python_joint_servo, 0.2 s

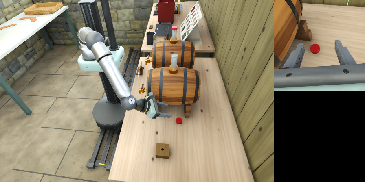R joints -34 67 8 64 70 52 61, 504 591 163, -26 82 -51, 96 30 -1, 62. Torso joints 540. Base. Camera 1079 591 868, -70 -18 -69, -16 98 -10
arm.servo_j([-0.593, 1.176, 0.135, 1.111, 1.223, 0.912, 1.061])
arm.gripper.move(0.062)
torso.move(0.540)
base.move(0.000, 0.000, 0.000)

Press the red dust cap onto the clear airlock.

arm.servo_j([-0.638, 1.268, 0.107, 1.036, 1.218, 0.859, 1.078])
